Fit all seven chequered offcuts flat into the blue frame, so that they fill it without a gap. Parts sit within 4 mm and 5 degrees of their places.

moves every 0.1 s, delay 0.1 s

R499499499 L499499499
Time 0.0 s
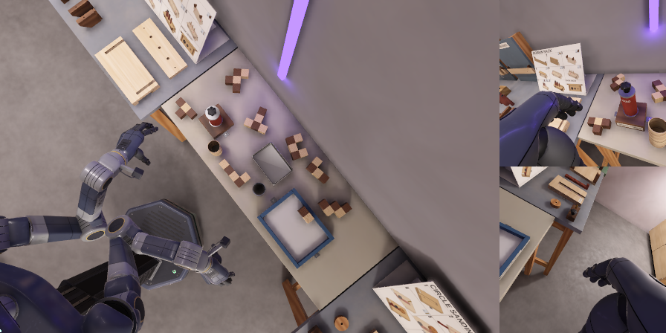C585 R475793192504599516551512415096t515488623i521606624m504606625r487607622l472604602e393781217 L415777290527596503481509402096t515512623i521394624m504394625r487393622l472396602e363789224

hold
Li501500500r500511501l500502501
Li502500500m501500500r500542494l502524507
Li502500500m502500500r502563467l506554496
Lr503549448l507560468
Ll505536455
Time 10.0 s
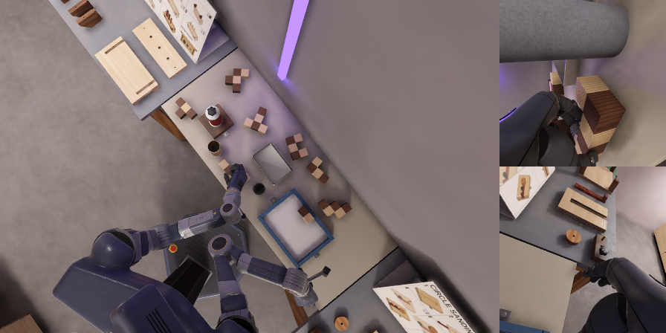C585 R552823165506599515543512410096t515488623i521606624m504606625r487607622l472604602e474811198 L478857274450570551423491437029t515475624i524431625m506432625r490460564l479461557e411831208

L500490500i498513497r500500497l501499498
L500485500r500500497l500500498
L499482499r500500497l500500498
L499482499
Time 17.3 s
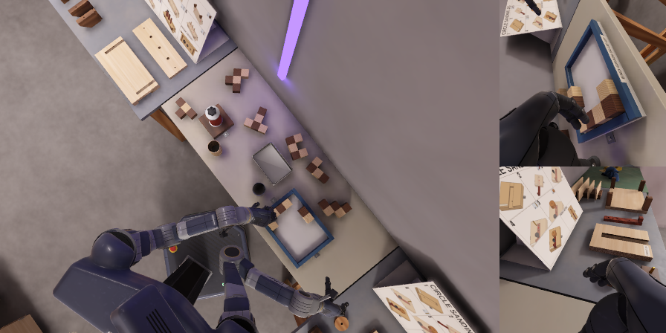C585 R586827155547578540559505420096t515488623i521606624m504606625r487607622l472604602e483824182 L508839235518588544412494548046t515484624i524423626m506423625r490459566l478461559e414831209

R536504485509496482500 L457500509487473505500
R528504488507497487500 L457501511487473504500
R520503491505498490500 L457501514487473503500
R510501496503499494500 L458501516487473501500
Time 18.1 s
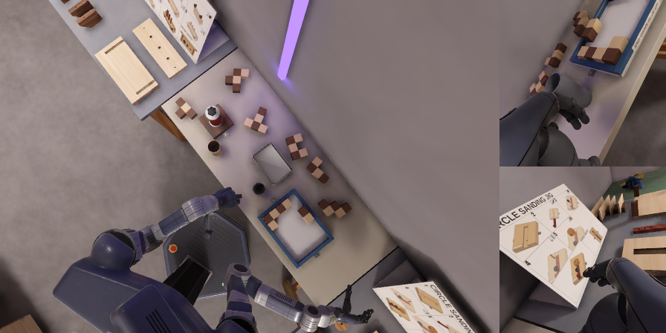C585 R603828149562558553565500424096t515488623i521606624m504606625r487607622l472604602e486829169 L471840246493600506404495472046t515484624i524423626m506423625r490460566l479460559e395831205

L464501525489473494500
L466501527489473493500
L467501529490474492500
L468501531491474491500
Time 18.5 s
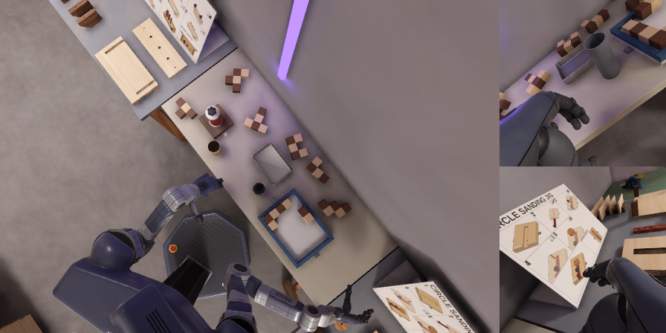C585 R603828149562557553565500424096t515488623i521606624m504606625r487607622l472604602e486829169 L457840257504599487423495437046t515484624i524423626m506423625r490460566l479460559e390830200

L470501533492474490500
L472501535493474489500
R500500499 L473502536494473489500e504500497
L474502538495473488500e505501500
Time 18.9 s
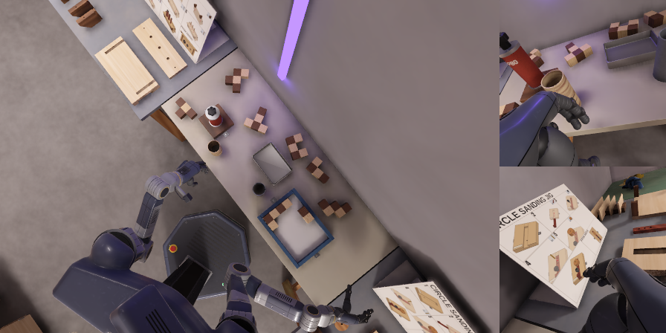C585 R603828149562558553565500424096t515488623i521606624m504606625r487607622l472604602e486829169 L445841271526595481452496412046t515484624i524423626m506423625r490460566l479460559e391830197

L476502539497474487500
L477502541498474487500
L479502543499473487500
L481502545501473487500
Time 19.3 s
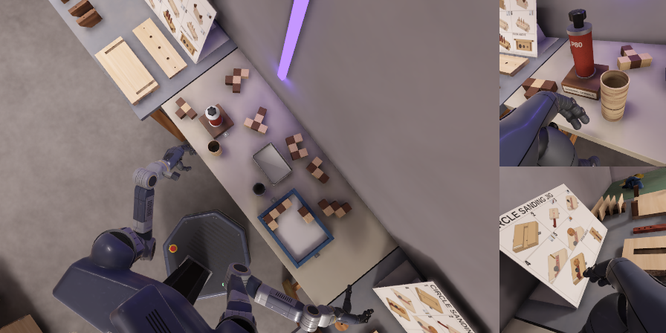C585 R603829149562557553565500424096t515488623i521606624m504606625r487607622l472604602e486829169 L435842290550586492490496401046t515484624i524423626m506423625r490460566l479460559e396831199

L482502545502473488500
L483502546504473488500
L485502547505473488500
L486502548506473488500
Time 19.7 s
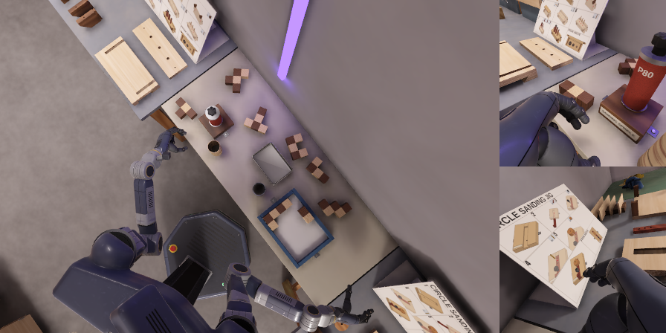C585 R603829149562558553565500424096t515488623i521606624m504606625r487607622l472604602e486829169 L428842311564575518529498404046t515484624i524423626m506423625r490460566l479460559e402831204

L488502548507474489500
L490504542508476491500
L492507535507480494500
R499499499 L496511523505487496500
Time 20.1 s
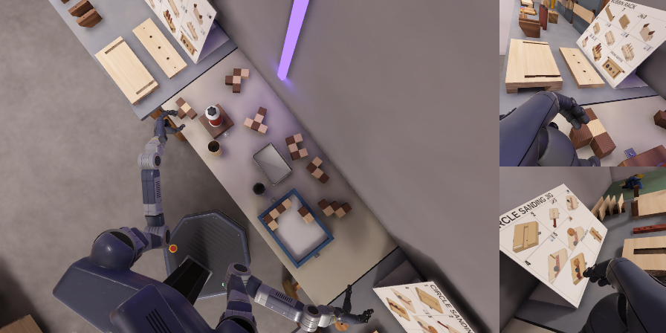C585 R603829149562558553565500424096t515488623i521606624m504606625r487607622l472604602e486829169 L423843330564563545559499419046t515484624i524423626m506423625r490460566l479460559e408831209

L499513513503493498500
L500509505502497499500
L500503501501499500500
hold
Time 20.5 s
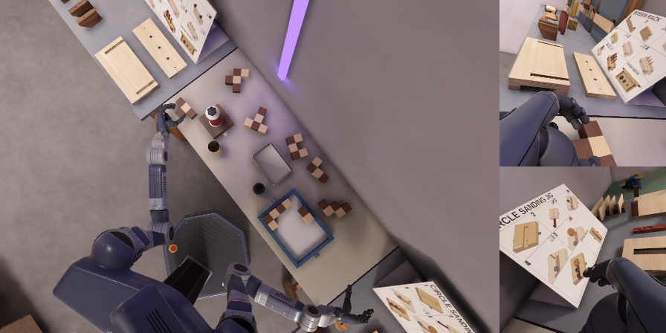C585 R603828149562558553565500424096t515488623i521606624m504606625r487607622l472604602e486829169 L422848337560557556569500428046t515484624i524423626m506423625r490460566l479460559e411831211

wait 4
R499499499 L499499499
hold
hold
R499500499
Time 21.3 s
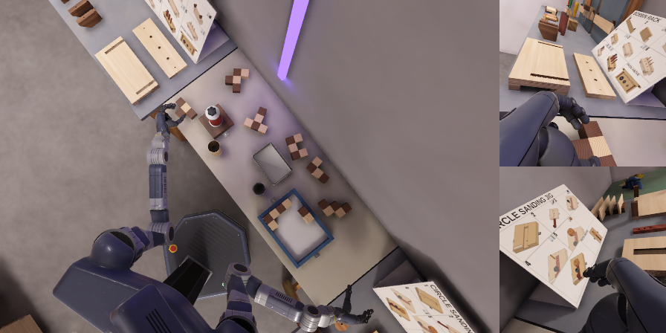C585 R603828149562558553565500424096t515488623i521606624m504606625r487607622l472604602e486829169 L422848337559558556569500428046t515484624i524423626m506423625r490460566l479460559e411831211

hold
L500503500
L500508499
L500513499
L500518499
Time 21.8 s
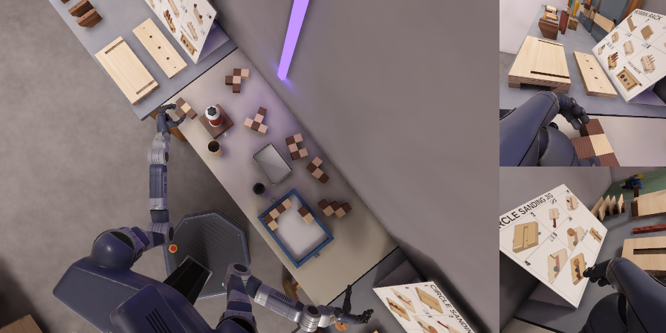C585 R603828149562558553565500424096t515488623i521606624m504606625r487607622l472604602e486829169 L422850337559558556569500428046t515484624i524423626m506423625r490460566l479460559e411831211

L499518500
L499514500
L500508499
hold
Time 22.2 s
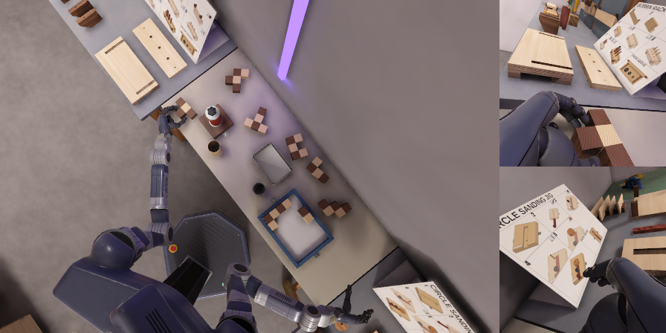C585 R603828149562558553565500424096t515488623i521606624m504606625r487607622l472604602e486829169 L422858337559558556569500427046t515484624i524423626m506423625r490460566l479460559e410831211

L499500499
hold
Lt500495500i500505500m500505500
hold
Lt500495500i500506500m500505500
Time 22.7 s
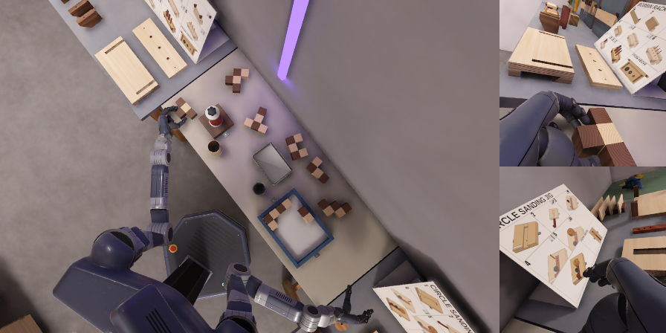C585 R603828149562558553565500424096t515488623i521606624m504606625r487607622l472604602e486829169 L422858337559558556569500428039t515480624i524427626m506427625r490460566l479460559e410831211

Lt500496500i500506500m500505500
Lt500497500i500506500m500505500
Lt500496500i500506500m500505500
Lt500501500i500501500m500505500
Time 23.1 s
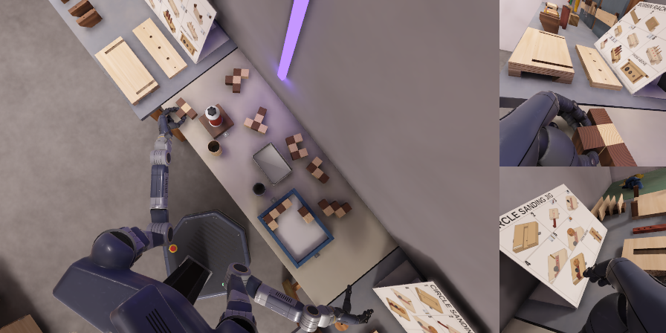C585 R603828149562558553565500424096t515488623i521606624m504606625r487607622l472604602e486829169 L422858337559558556569500428031t515478624i524432626m506432625r490460566l479460559e410831211

Lt500492499i499505499m500503499
Lt501482496i499509497m500506497r500500497l500500498
Lt502474493i498512497m499509496
L500497500t502476493r500500497l501500497
L499493500t502475492i498513496m499511496r500500497
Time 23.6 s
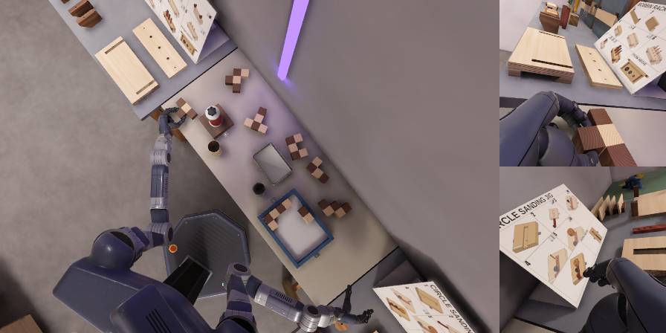C585 R603828149562558553565500424096t515488623i521606624m504606625r487607622l472604602e486829169 L422858337559558556569500428028t515476624i524433626m506433625r490460563l479460557e410831211

L499488499t502476493r500500497l501499498
L499482499i499514496r500500497l500500498
L500481499
L500483499r500499497l500500498
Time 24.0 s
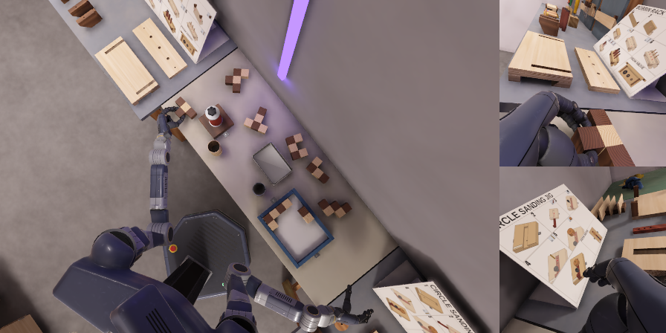C585 R603828149562558553565500424096t515488623i521606624m504606625r487607622l472604602e486829169 L422852337559558556569500428028t514476624i524434626m506433625r490460560l479460554e410831211

L499488499
L499494499
Lt503475493i498513496r499499499l500499499
hold
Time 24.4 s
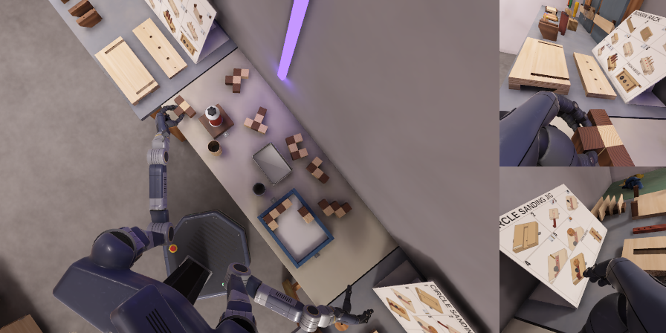C585 R603828149562558553565500424096t515488623i521606624m504606625r487607622l472604602e486829169 L422848337559558556569500428028t514476624i524434626m506433625r490459557l479459552e411831211

hold
L500487498r500499499l500499499
L501473494500501500500
L504463483501503499500
L507462472501506499500
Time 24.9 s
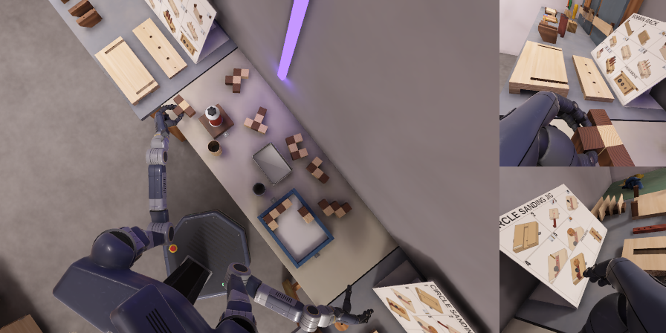C585 R603828149562558553565500424096t515488623i521606624m504606625r487607622l472604602e486829169 L423841335560558556568500427028t514476624i524434626m506433625r490458556l478458551e409831210

L510466461500509500500
L512473454500510500500
L514481450500511499500
L515488448500512499500
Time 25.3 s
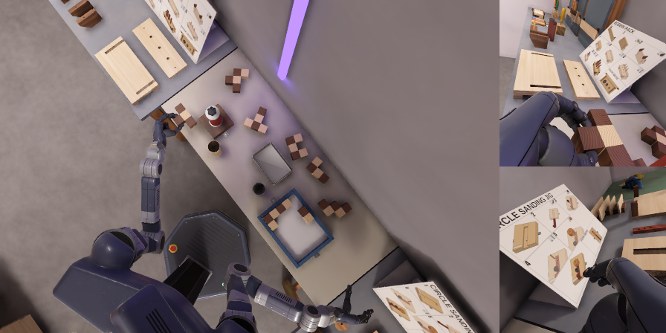C585 R603828149562558553565500424096t515488623i521606624m504606625r487607622l472604602e486829169 L428828318566557548559500419028t514476624i524434626m506433625r490458556l478458551e395831199

L516492447500512499500e446483467
L516495447500512499500
L517498447500513499500
L519499448500513499500
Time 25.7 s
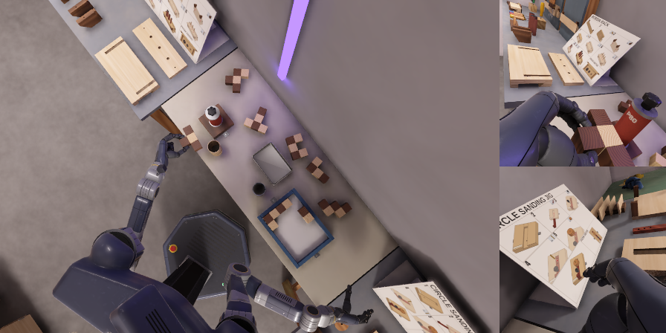C585 R603828149562557553565500424096t515488623i521606624m504606625r487607622l472604602e486829169 L435825295574557536544500410028t514476624i524434626m506433625r490458556l478458551e373822184

L521500448500513499500
L521500448500513499500t504475492r500499499
L522500449500513499500
L524500450500514500500e480475486
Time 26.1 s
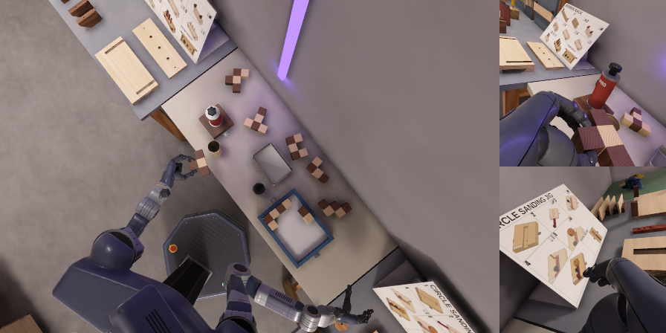C585 R603828149562558553565500424096t515488623i521606624m504606625r487607622l472604602e486829169 L445824272580556522526500404028t515476624i524434626m506433625r490457556l478458551e362810173

L527500452500514500500e484480491
L529500453500514499500e489486493
L531500455500514499500e494492497
L533500456500515499500e498499502
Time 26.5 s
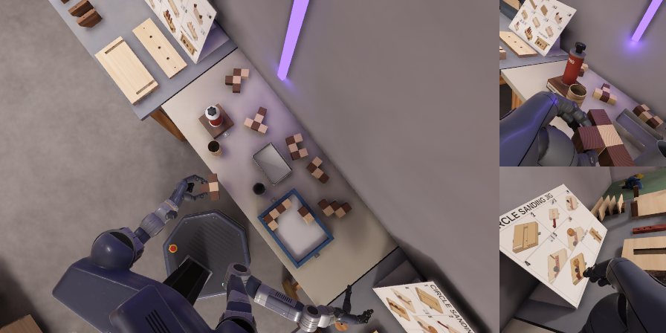C585 R603828149562557553565500424096t515488623i521606624m504606625r487607622l472604602e486829169 L457825251583556505506500400028t515476624i524433626m506433625r490457555l478458551e358803169

L536500458500515499500e502508507
L538500460500515499500e507516513
L541500463499515500500e512524519
L543500465499515500500e519529525
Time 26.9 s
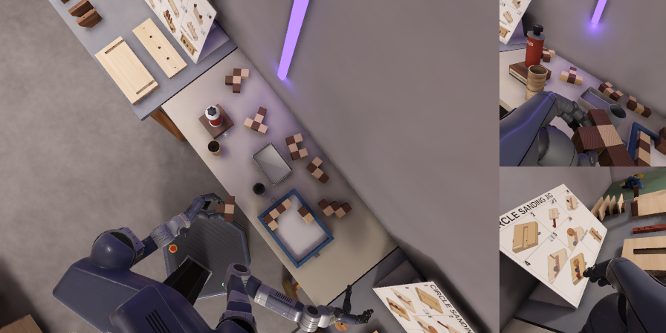C585 R603828149562557553565500424096t515488623i521606624m504606625r487607622l472604602e486829169 L471824235583555490487500401028t515476624i524433626m506433625r490457555l478458551e360807171

L545500468500515499500
L547499470500515499500
L549499473500515500500
L550500476500515500500
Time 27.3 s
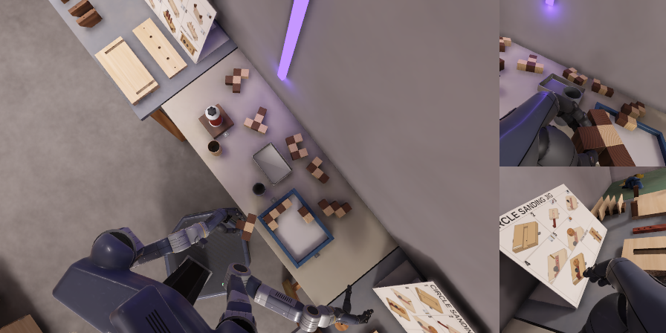C585 R603828149562558553565500424096t515488623i521606624m504606625r487607622l472604602e486829169 L493824218578555469464500407028t515476624i524433626m506433625r490457555l478458551e375824188

L551500479499515500500
L552499480499515499500
L553500482500515499500
L553503484500514500500
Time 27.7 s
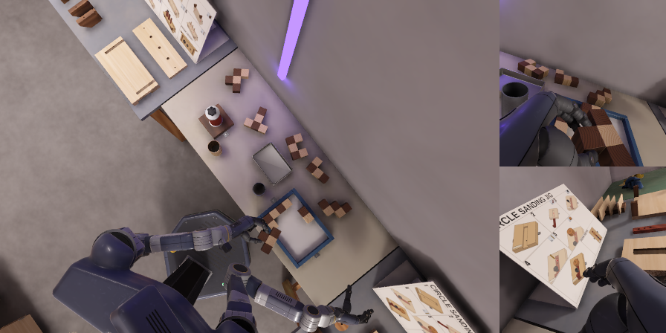C585 R603829149562558553565500424096t515488623i521606624m504606625r487607622l472604602e486829169 L516825208569554452444499417028t515476624i524433626m506433625r490457555l478458551e397831208

L553507486499514500500
L552512487499513499500
L549521488499512499500
L543529490499510499500
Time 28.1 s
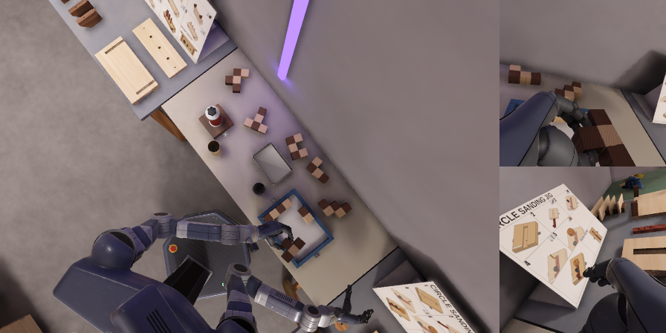C585 R603829149562558553565500424096t515488623i521606624m504606625r487607622l472604602e486829169 L539830201558554439428499431028t515476624i524433626m506433625r490457555l478458551e418828224

L530533495500507499500
L518534498500504500500
L508530500
L502522501
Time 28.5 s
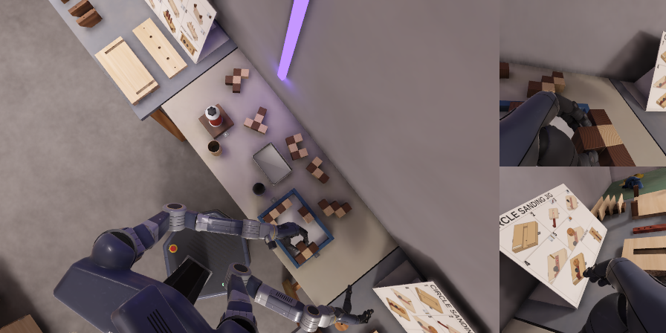C585 R603829149562558553565500424096t515488623i521606624m504606625r487607622l472604602e486829169 L551844198551554433421499439028t515476624i524433626m506433625r490457555l478458551e426825228

L499512501
hold
hold
hold
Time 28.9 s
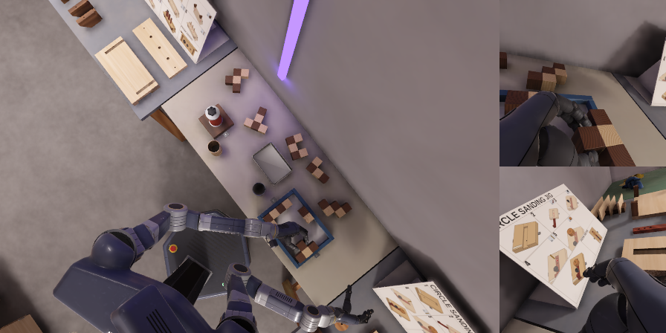C585 R603829149562558553565500424096t515488623i521606624m504606625r487607622l472604602e486829169 L551849199551554433421499438028t515476624i524433626m506433625r490457555l478458551e426825228

L498499500499501498500
L497500500
L497502500
L497502499500501499500
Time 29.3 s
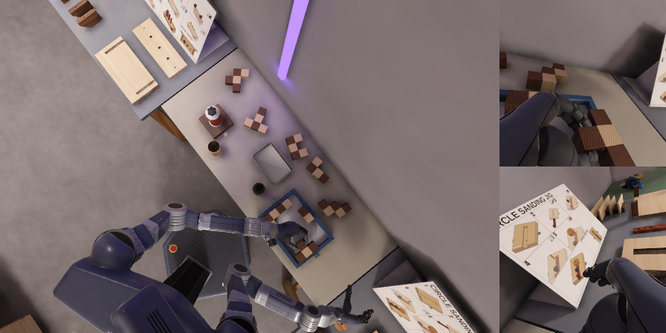C585 R603829149562558553565500424096t515488623i521606624m504606625r487607622l472604602e486829169 L550849199552553433421499439028t515476624i524433626m506433625r490457555l478458551e425825228

L498503500
L499503501
L499504500
L499504499
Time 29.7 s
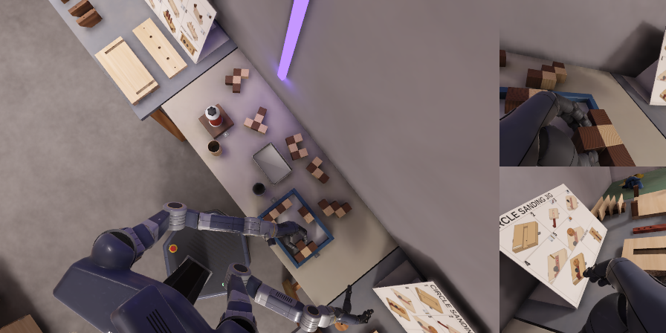C585 R603829149562558553565500424096t515488623i521606624m504606625r487607622l472604602e486829169 L550851199551553432420500440028t515476624i524433626m506433625r490457555l478458551e425825229

L498503498
L498503498
L498503497
L498502497
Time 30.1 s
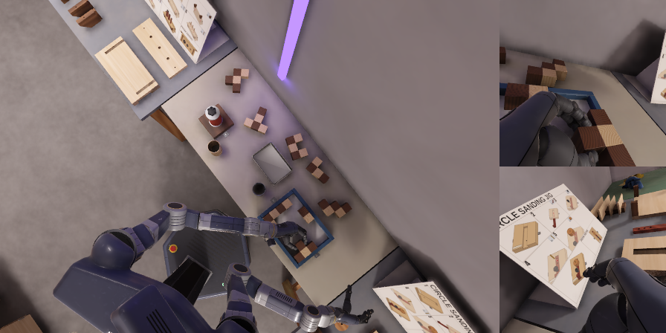C585 R603829149562558553565500424096t515488623i521606624m504606625r487607622l472604602e486829169 L550853198551553432420500440028t515476624i524433626m506433625r490457555l478458551e425825228

L499501498
L499500499
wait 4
Rr500499500
Ri501500500m501500500r500480501l501492504
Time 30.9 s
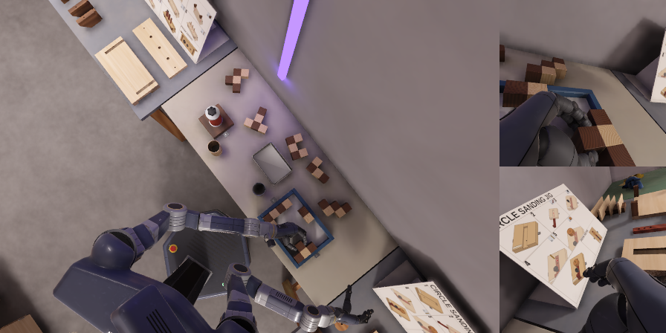C585 R603829149562558553565500424096t515488623i521606624m504606625r487607622l472604602e486829169 L550854197551553432420500440028t515476624i524433626m506433625r490457555l478458551e425825228

Ri502500500r501448487l503463506
Ri502500500m502500500r502439457l507439486
Rr502461448l506449460
Rr502488463l504476457
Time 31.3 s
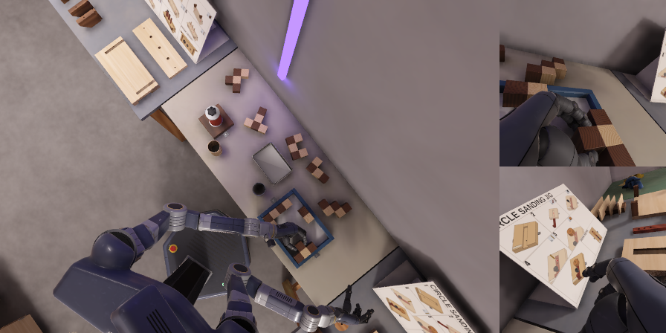C585 R603829149562558553565500424096t515488623i523605624m505606625r489552605l475562606e486829169 L550854197551553432420500440028t515476624i524433626m506433625r490457555l478458551e425825228

Rr501499489l500497472
Rr500500498l500500492
Rt500504501i500493501m500496500r500500497l500501496 Lt502482495i498511497m500508498
Rt500512501i500485501m500488500 Lt500494499i499504499m500503499
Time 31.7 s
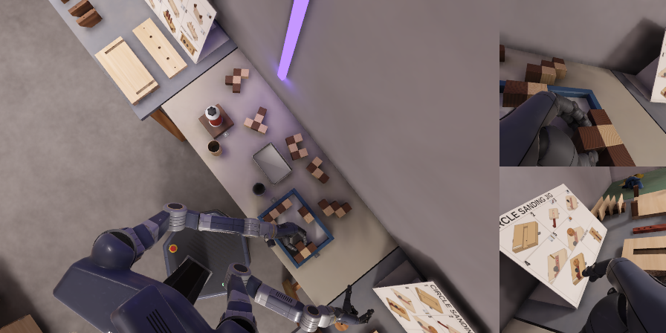C585 R603829149562558553565500424096t515488623i523605624m506606625r490540569l479538562e486829169 L550854197551553432420500440028t515476624i524433626m506433625r490457555l478458551e425825228

Ri501486500m500488500 Lt500501500i500499500m500499500
Rt500513500i501489500m500488500 Lt500502500i501498500m500498500
Rt500512500i500488500m500488500 Lt500502500i500496500m500497500
Rt500513500i500489500m500488500 Lt501503500i500496500m500496500
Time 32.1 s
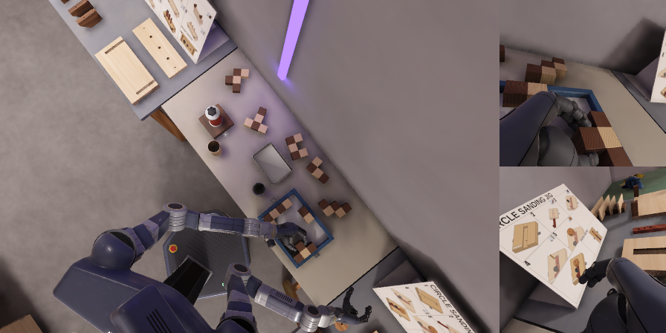C585 R603829149562558553565500424071t515503624i524587625m506591625r490540566l478539560e486829169 L550854197551552432420500440032t515479624i524431626m506431625r490457555l478458551e425825228

Rt500511500i500495500m500489500 Lt500503500i500495500m500496500r500502504l501502502
Rt500504500i500497500m500495500 Lt500501500m500497500r500501503l500501503
Rt500503500m500496500 Lr500502507l500502506
Rt500503500i500497500 Lt500499500r500501504l500501504
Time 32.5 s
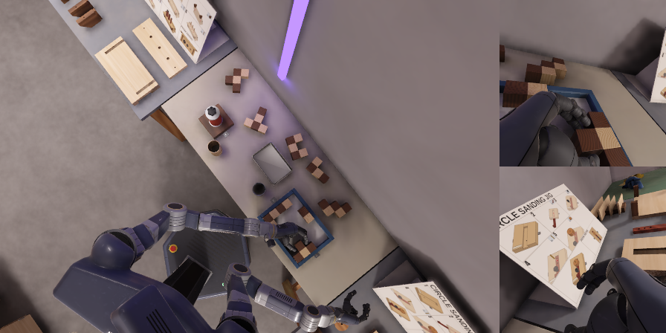C585 R603829149562558553565500424049t515514624i524578625m506579625r490540566l478539560e486829169 L550854197551552432420500440040t515481624i524426626m506427625r490459559l478459553e425825228

Rt501515498i499492499m500492498r500500498l500500498
Rt500503500i500498500m500498500r500500499l501500500 Lr500500502l501500502
R498499502500499500500t499497500i500502500m500502500r500500501 L499497500
R496500511500495501500t499493501r500500501l500500501 L499487500r500500502
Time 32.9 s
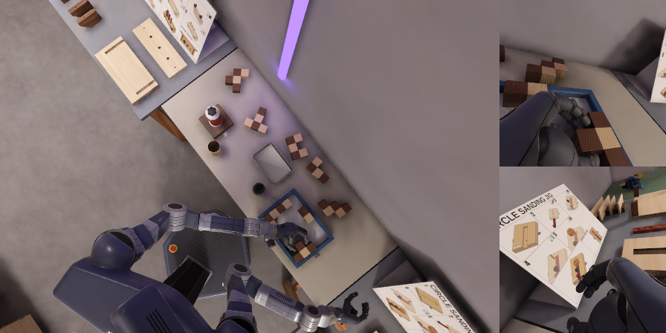C585 R603829149562558553565500424037t516522624i523574625m506574625r490540565l479539559e486829169 L550854197551552432420500440039t515480624i524426626m506427625r490460563l479461558e425825228

R494501523499490502500 L498476501500499500500r500500502l500500501
R491502536497485503500i500501500e493503489 L493466506500498500500l500500501
R490503545496481503500e494503485 L487461513500496500500
R489504550496479503500e497504483 L480464524500492500500
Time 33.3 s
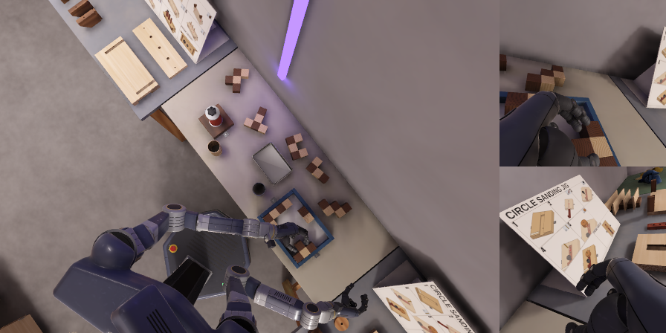C585 R600830161550561561577500436046t515517625i524577625m506578625r490540566l478539560e483830165 L548842200553552433422500438039t515480624i524426626m506427625r490460565l479461559e422826227

R488504552496479503500 L474471533500489500500
R488504553496478503500 L470477537501488501500
R488504554496478503500 L469480539501488501500
R488504554495478502500 L469482540500488501500
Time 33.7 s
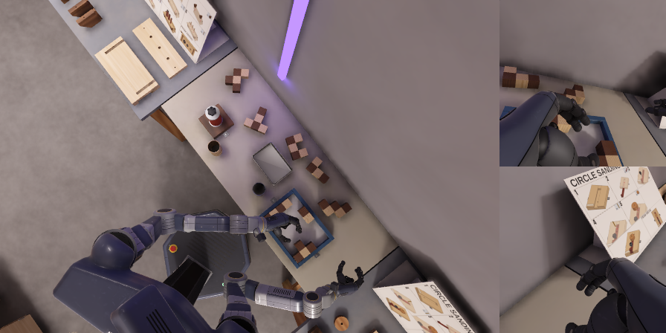C585 R594832184526567569593501464046t515516625i524577625m506578625r490540566l478539560e485830163 L537830214563554443433500426039t515480624i524426626m506427625r490460566l479461559e412830221

R488504554495478501500 L468483540500487500500
R489504553495478501500 L468483539501487500500
R489503554495478501500 L469483538501487501500
R489503554495478500500 L470483539500487501500
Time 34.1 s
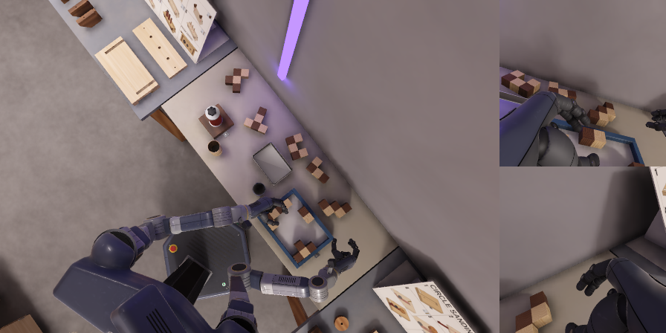C585 R589835208501573568600502497046t515516625i524577625m506578625r490540566l478539560e491827174 L524823232572554457449500414039t515480624i524426626m506427625r490460566l479461559e404831215

R488504554494478500500 L469483539500488501500
R488504555494478499500 L469482539501488501500
R488504555495478499500e515485525 L469482539501487501500
R488504554495479498500e515484525 L470483539500487500500
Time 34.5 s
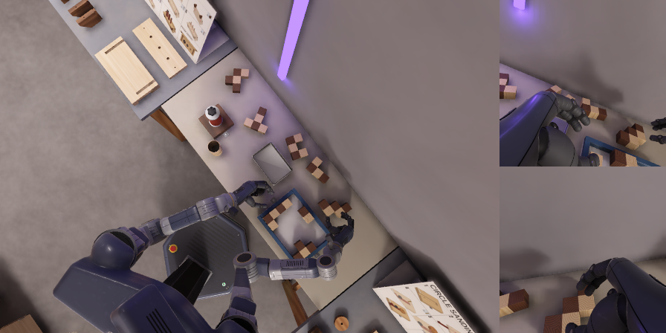C585 R583837232480579558595502530046t515516625i524577625m506578625r490540566l478539560e497822184 L511815250578556472466500406039t515480624i524426626m506427625r490460566l479461559e402831212

R488504555495479498500 L470483538500487500500
R488504555495478498500 L470482538500487501500
R488504553496479497500 L470482539500487501500
R489506547497482497500 L470482539500488501500
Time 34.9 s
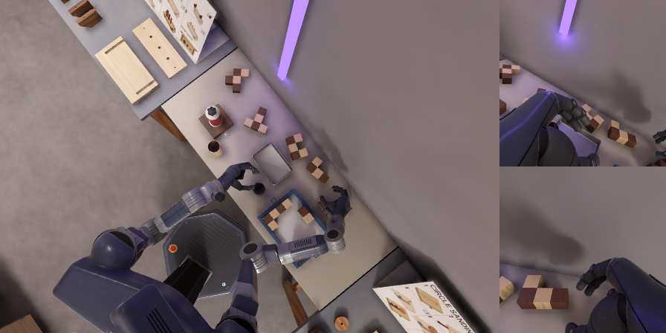C585 R578839253466583544583504556046t515516625i524577625m506578625r490540566l478539560e503816192 L500809265582556486483500401039t515480624i524426626m506427625r490460566l479461559e403831213

R490509539497485497500 L471482537501488501500
R493512527498490498500 L474484532501489501500
R496513515500494499500 L478487527500490501500
R498509505501498499500 L483490521500492500500
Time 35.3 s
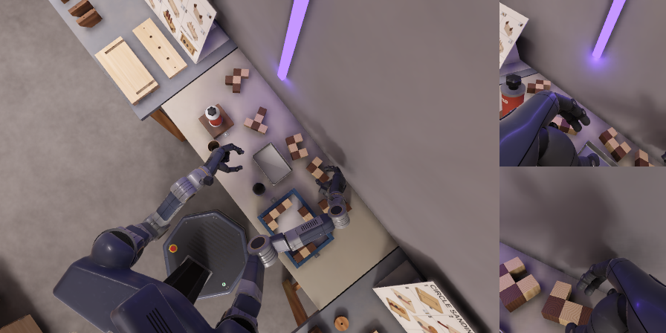C585 R574844270460586531567504575046t515516625i524577625m506578625r490540566l478539560e511809198 L487801284582557502503500400039t515480624i524426626m506427625r490460566l479461559e407830221

L488493515500495500500
L493496507
R499499499 L497498502500499500500
hold
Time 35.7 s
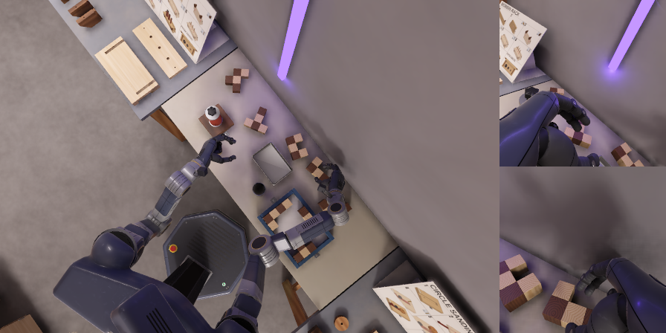C585 R574846271460586531566503575046t515516625i524577625m506578625r490540566l478539560e511809197 L482798290582557507509500400039t515480624i524426626m506427625r490460566l479461559e408830223

hold
hold
hold
R499505500
R500511500
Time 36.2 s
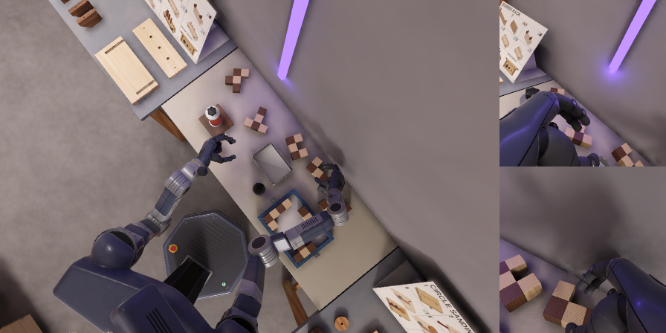C585 R573847271460586531566503575046t515516625i524577625m506578625r490540566l478539560e511809197 L482798290582557507509500400039t515480624i524426626m506427625r490460566l479461559e408830223

R500517500
R500520499
R499517499
R499511499
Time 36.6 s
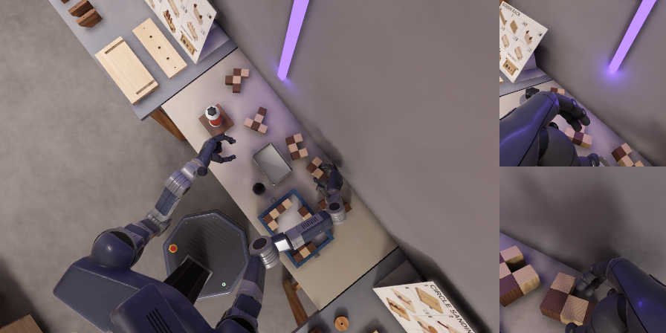C585 R574854271460586531566504575046t515516625i524577625m506578625r490540566l478539560e511810196 L482798290582557507509500400039t515480624i524426626m506427625r490460566l479461559e408830223

R499505499
hold
hold
Rt500505500i500496500m500496500
Rt500506500
